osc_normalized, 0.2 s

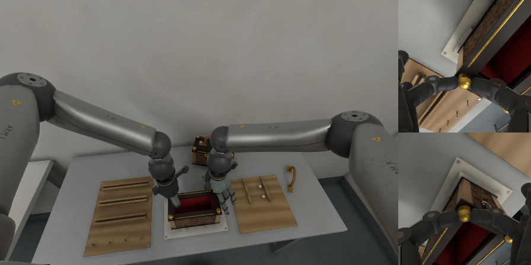R 446 -27 125, 0 0 -100, -68 -73 0, 13, tips 0 -16 128, 23 78 145, 0 14 131, -23 85 143. L 408 145 124, 0 0 -100, -73 -68 0, 13, tips 0 16 128, 23 -78 145, 0 -15 130, -23 -80 145. Base. Camera 134 9 828, 66 6 -75, 9 -100 0

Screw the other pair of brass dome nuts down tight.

[-0.001, 0.005, 0.001, 0.001, 0.001, 0.069, 0.78, 0.000, -0.007, -0.006, 0.000, 0.007, 0.001, 0.000, 0.012, 0.000, 0.000, 0.000, 0.000, 0.001, -0.003, 0.001, -0.001, 0.000, 0.053, 0.78, 0.000, 0.007, 0.007, 0.000, 0.000, 0.000, 0.000, -0.013, 0.001, 0.000, 0.000, 0.000, 0.000, 0.000, 0.000]
